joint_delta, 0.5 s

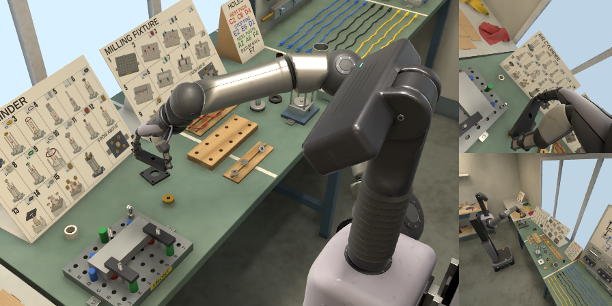R joints 136 35 53 98 -86 -57 57, 562 -85 1079, 0 -1 -100, 100 4 0, 74, tips 13 -2 104, 19 84 105, 5 84 105, -9 36 47. Torso joints 753. Base. Camera -68 522 1819, 44 -62 -65, -82 -57 -1

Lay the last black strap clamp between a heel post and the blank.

R500501500499501500498485t501538496i500479501m500482499r500500500 B474566500
